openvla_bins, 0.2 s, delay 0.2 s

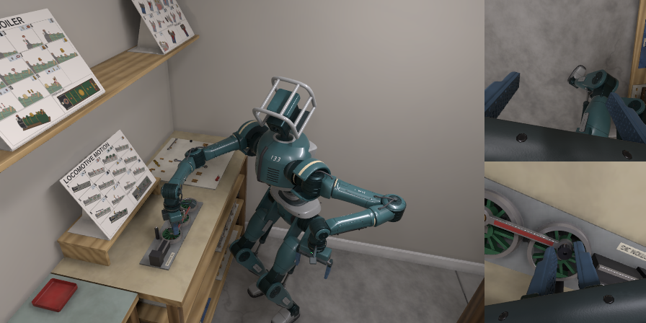R -289 293 1476, -2 84 54, 39 51 -77, 23. L 274 420 1350, -3 84 54, -85 -30 44, 110. Base. Camera 1107, 2 -84 -54

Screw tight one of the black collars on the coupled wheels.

128 128 128 131 60 84 53 128 128 128 128 128 128 255 128 128 128
